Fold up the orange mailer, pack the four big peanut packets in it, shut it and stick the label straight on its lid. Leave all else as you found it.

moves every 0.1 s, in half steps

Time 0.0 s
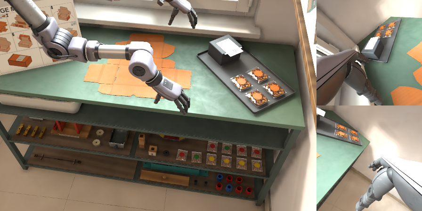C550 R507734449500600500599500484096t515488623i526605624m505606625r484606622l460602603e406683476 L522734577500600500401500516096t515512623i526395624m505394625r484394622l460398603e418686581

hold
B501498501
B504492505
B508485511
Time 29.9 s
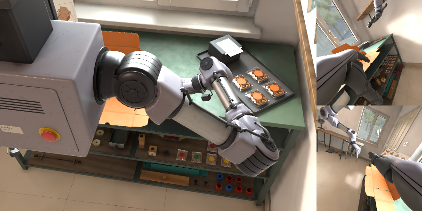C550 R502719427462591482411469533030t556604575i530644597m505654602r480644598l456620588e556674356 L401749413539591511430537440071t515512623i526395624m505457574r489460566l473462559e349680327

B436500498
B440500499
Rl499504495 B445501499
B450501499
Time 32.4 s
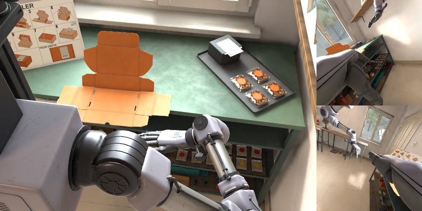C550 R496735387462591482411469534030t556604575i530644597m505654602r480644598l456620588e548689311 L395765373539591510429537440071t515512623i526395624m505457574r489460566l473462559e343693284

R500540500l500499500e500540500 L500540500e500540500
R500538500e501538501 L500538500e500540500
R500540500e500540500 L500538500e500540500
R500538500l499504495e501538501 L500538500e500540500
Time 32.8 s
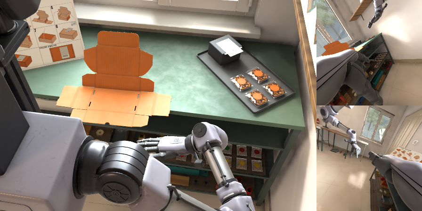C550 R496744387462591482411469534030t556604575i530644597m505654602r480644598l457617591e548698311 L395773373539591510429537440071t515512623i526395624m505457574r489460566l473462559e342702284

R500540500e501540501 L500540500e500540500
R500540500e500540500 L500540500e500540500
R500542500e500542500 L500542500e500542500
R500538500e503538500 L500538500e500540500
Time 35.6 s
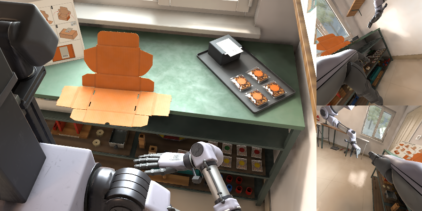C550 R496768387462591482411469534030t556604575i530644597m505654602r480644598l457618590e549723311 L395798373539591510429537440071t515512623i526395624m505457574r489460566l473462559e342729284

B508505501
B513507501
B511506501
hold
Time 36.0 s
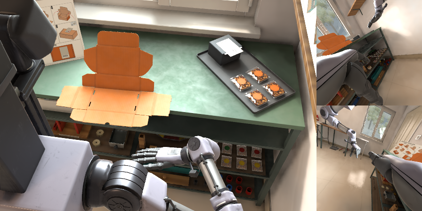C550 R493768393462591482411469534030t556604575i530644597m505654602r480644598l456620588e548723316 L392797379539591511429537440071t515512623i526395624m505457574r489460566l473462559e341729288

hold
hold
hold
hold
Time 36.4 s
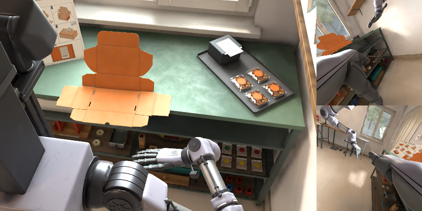C550 R494768391462591482411469534030t556604575i530644597m505654602r480644598l456620588e548723316 L393798377539591510429537440071t515512623i526395624m505457574r489460566l473462559e341729288

hold
hold
hold
hold
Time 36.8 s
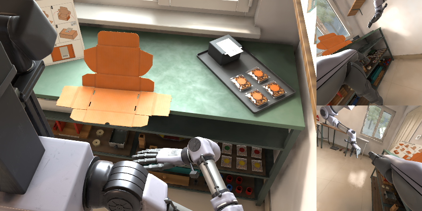C550 R494768391462591482411469534030t556604575i530644597m505654602r480644598l456620588e548723316 L393798377539591510429537440071t515512623i526395624m505457574r489460566l473462559e341729288

hold
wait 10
Rl500499500
L500498503t500494501i500505501
L507486534497504503500t500491501i499509501
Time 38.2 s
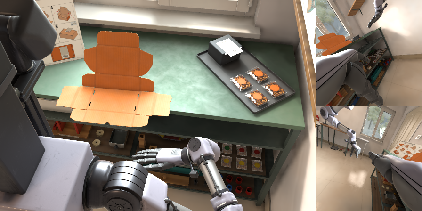C550 R494768391462591482411469534030t556604575i530644597m505654602r480644598l457618590e548723316 L393797377539591510429537440069t515511623i526396625m505457574r489460566l473462559e341729288

Rl499504495 L514470576491510505500t500488501i499511501
L520460603488512505500t500489500i499511500
L520458609488512508500t499494500i499506500
L519458604488512508500t499495500i499506500
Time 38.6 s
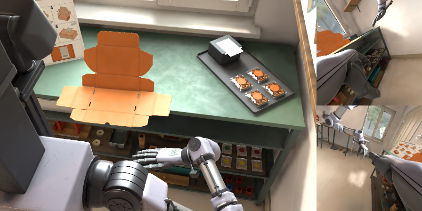C550 R494768392462591482411469534030t556604575i530644597m505654602r480644598l456620589e548723316 L397790396536593501423530443049t515497624i524409625m505457574r489460566l473462559e348745305

L519458602488512508500
L519458602490512507500t500498500
L519458602488512505500
L519460602487512506500
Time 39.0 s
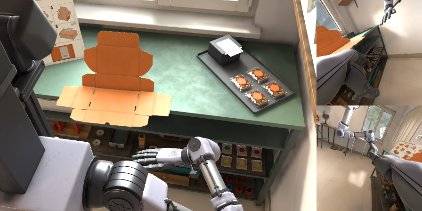C550 R494768391462591482411469534030t556604575i530644597m505654602r480644598l456620588e548723316 L401781418531595489417521448045t515495624i524413625m505457574r489460566l473462559e357759335

L519460602488512508500
L522458602490512507500
L519460602490512507500
L514472584494508505500
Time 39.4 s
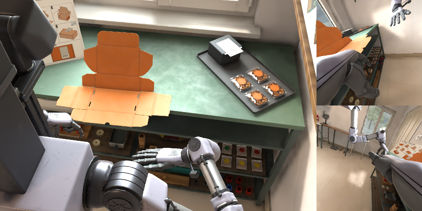C550 R494768391462591482411469534030t556604575i530644597m505654602r480644598l456620588e548723316 L405772440524594478412512455045t515495624i524413626m505457574r489460566l473462559e367759367

L509484564497504503500
L506496540
L503500524
L502500517
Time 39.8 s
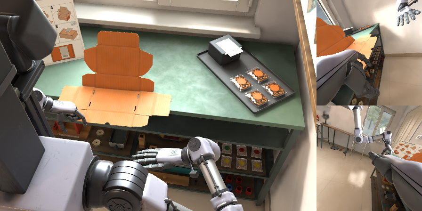C550 R494768391462591482411469534030t556604575i530644597m505654602r480644598l456620588e548723316 L407770450523594476411510457045t515495624i524413626m505457574r489460566l473462559e370756378

L502500514
L497490506
R499500501 L492478497
R475514517507508507500 L497464506504504502500
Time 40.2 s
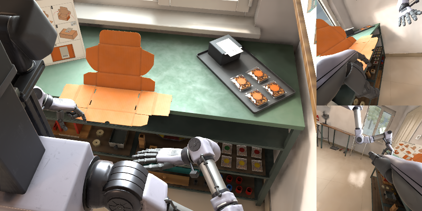C550 R494768391462591482411469534030t556604575i530644597m505654602r480644598l456620588e547723316 L406768451523594476411511456045t515495624i524413626m505457574r489460566l473462559e369755380

R446532538513516515500 L507456523507510505500
R429542553517522519500 L531464550511518506500
R426542556520524519500 L559480571517526507500
R431540552520522519500 L578490578519532510500
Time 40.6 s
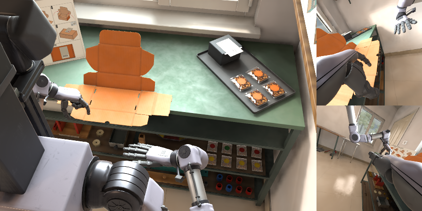C550 R479776402449586499422454542030t556604575i530644597m505654602r480644598l456620588e528743315 L413761461517597482405510469045t515495624i524413626m505457574r489460566l473462559e379749392

R432542550520522519500l500499500 L581492578521532511500
R428542551520524519500 L577492579522532510500
R428542551519522518500 L571492579522530510500
R428544551519522518500l499504495 L574492579522530510500
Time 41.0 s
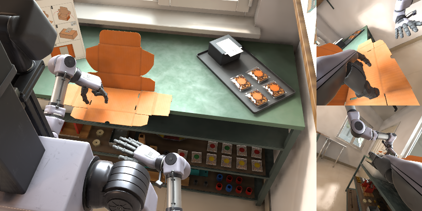C550 R464785415438576521437437545030t556604575i530644597m505654602r480644598l457617591e502756317 L430760479506600494400506495045t515495624i524413626m505457574r489460566l473462559e395733407

R429542553520522519500 L577496579522530510500
R429542550520522519500 L552516555517522507500
R428542551517524519500 L524540527511510503500
R439536552515520516500 L506544503
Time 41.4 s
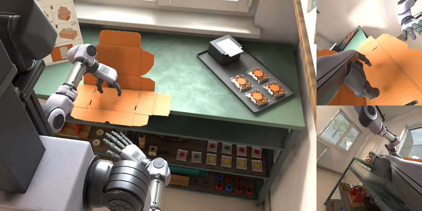C550 R448794428433562542456422544030t556604575i530644597m505654602r480644598l456620589e482760323 L441763491501600504401501511045t515495624i524413626m505457574r489460566l473462559e401717417

R457528557512514511500 L502532493503500500500
R486512559507508505500 L500526492
R501500552 L499532487
R505484530 L496534487
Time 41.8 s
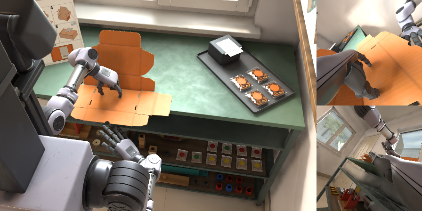C550 R443797441433555550463417542030t556604575i530644597m505654602r480644598l456620588e478760334 L442765491502600506401501512046t515496624i524414625m505457574r489460566l473462559e401719415

R504466510 Lt500498501i500498501
R503456500 Lt500497501
R504450502497500497500 Li500497501
R508448506492496494500m500502498 L495536488t500496501
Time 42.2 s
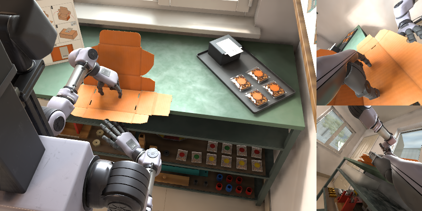C550 R444789443434557549462418543028t556604575i530644597m505650606r480643599l456620588e477761334 L442765490502600506401501512046t515497624i524415626m505457574r489460566l473462559e401719415

R512442513489494491500m500502497r500502498 Li500496500
R517440522487492485500m500504494 Lt501496500
R521444529484490482500m500502497r500505495 Lt501499500
R523454538483490481500m500502498r499505495 Lt501495500i500504500m500500499r500500499
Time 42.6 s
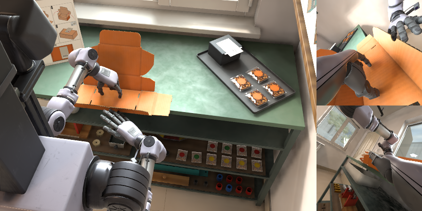C550 R447778447437568539452427549030t556604575i530644597m505653602r480643599l457616592e476760339 L442765490502600506401501511045t514496624i524414625m505457574r489460566l473462559e401719415

R523464541483490481500r500503497l499506492 Lt501490500i499509500m500500497r500500497l500500497
R523476541485492484500r500501499l498507491 Lt501492500i500507500
R518492535486494488500r500500499l499505492 Lt501493500i500504500m500500497r500500497
R514502530488496489500r500500499l499504493 Lt501494501i500503501m500500497r500500497l500500498
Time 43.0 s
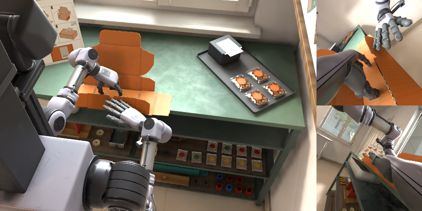C550 R452773455444578528441439553030t556604575i530644597m505654601r480645597l456621587e478758352 L442765490502600506401501512046t515497624i524415625m505457571r489460563l473462557e401719415

R511506528491496490500r500499500l499503494 Lt501495501i500501501m500500497r500500497l500499498
R509506516l499502495 Lm500499498r500499498
R504504502r500500501l500501496 Lt500496500i500500501m500499500r500499500l500499500
R494506481498504504500l500499499 Lt500497500m500500502r500500501l500500502
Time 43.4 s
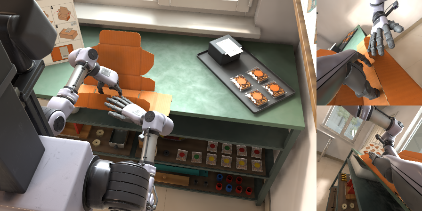C550 R454774458447581525437442552030t556604575i530644597m505654601r480645597l455624583e479757357 L442765491502600506401501512046t515497624i524415625m505456568r489459561l473461555e401719415

R485504460505506512500l500500497 Lr500500502
R480512442510508518500l500501497 Li500499500m500500502
R479522435513510521500r500500499 Lt500498500m500500502r500500502l500501501
R495514429510508518500l500499500
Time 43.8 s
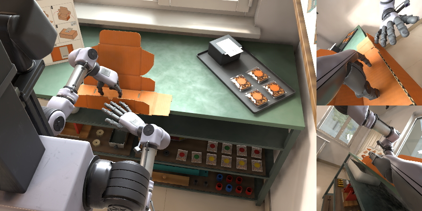C550 R450775449440572535447432550030t556604575i530644597m505654601r480645598l455625579e477760343 L442765491502600506401501512046t515497624i524415625m505456571r489459563l473462557e401719415

R517498417504506510500r500499500l500499502 Ll500500501
R535478423490504501500l500499504 Lm500500501r500500501l500500501
R543460437476504494500r500500501l500499504
R545448449469502490500
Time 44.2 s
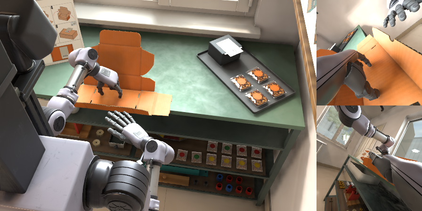C550 R456770434440573534451434556030t556604575i530644597m505654601r480644597l455624582e484760327 L442765491502600506401501512046t515497624i524415625m505457572r489459564l473462558e401719415

R545446454465502488500l500498503
R545450457467502487500 Lt500498501
R542452460468502488500r500500499
R529466469476502492500
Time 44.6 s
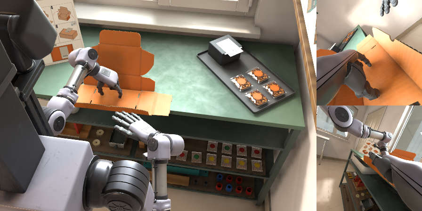C550 R465759425448584515447454572030t556604575i530644597m505654601r480645598l456622585e497758325 L442765491502600506401501512046t515497624i524415625m505457573r489459564l473462558e401719415

R511488485r500500499
hold
hold
hold
hold
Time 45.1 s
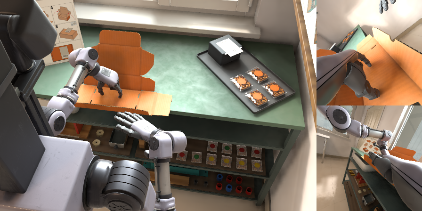C550 R467758423449585512447458573030t556604575i530644597m505654601r480645597l456622585e499758326 L442765491502600506401501512046t515497624i524415625m505457573r489459564l473462558e401719415

hold
R500502492
hold
R499502493
hold
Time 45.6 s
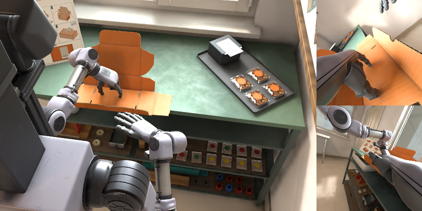C550 R467758423449585512447458573030t556604575i530644597m505654601r480645597l456622585e499758325 L442765491502600506401501512046t515497624i524415625m505457573r489459564l473462558e401719415

hold
Ri500501499
Rt510493504i499496504m500492508r500499502
Rt523468520i498484515m500455524r502479516l502492507
Rt514437538i496472523m500409510r507427519l509460519
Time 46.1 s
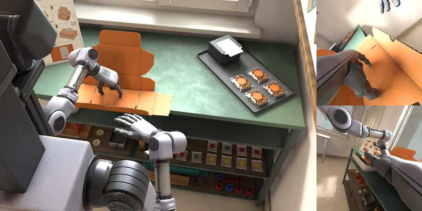C550 R467758423449585512447458573028t572588585i529635606m505628620r481633608l457617590e499758325 L442765491502600506401501512046t515497624i524415625m505457573r489459564l473462558e401719415

Rt481414545i497472520m500403471r509401485l516425502
Rt442412531i497475514m500436450r506421456l515427469
Rt449441514r502465454l509455460
Rt464469500
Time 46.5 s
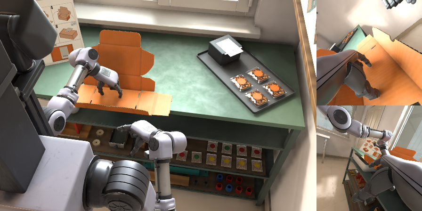C550 R467758423449585512447458573066t525494625i526606624m505544576r489540573l473537567e499758325 L442765491502600506401501512046t515497624i524415625m505457573r489459564l473462558e401719415

Rt487489497m500499496r500499493
Rt493496498r500500495l500500495
Rt497499499
hold
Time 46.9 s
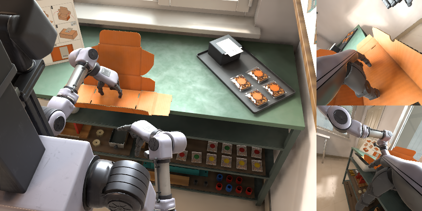C550 R467758423449585512447458573072t515488622i526605624m505543574r489540567l473537560e499758325 L442765491502600506401501512046t515497624i524415625m505457573r489459564l473462558e401719415

hold
hold
R511480533506502500500
R522456572511504498500
R528450588511506498500
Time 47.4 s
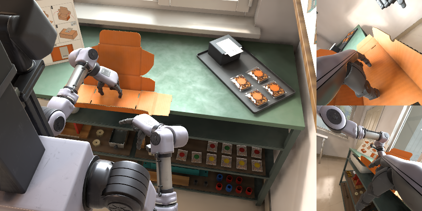C550 R469753431450585516448455572071t515488623i526605624m505543574r489540566l473537560e501758333 L442765491502600506401501512046t515497624i524415625m505457573r489459564l473462558e401719415

R529456587508506500500
R535468587504508502500
R541480590497512503500
R545490594491514505500
